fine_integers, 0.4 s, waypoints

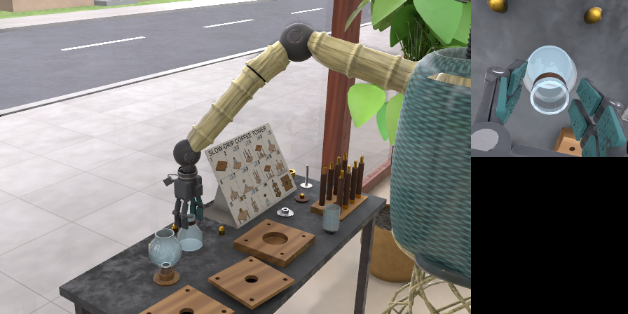R 822 65 102, -1 0 -100, -7 -100 0, 64. Base. Camera -118 1305 919, 49 -79 -36, -85 -53 1
82182,6521,10164,31355,-1136,-77,6398,0,0,0

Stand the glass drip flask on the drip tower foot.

82192,6500,10192,31358,-1137,-64,3096,6,0,2
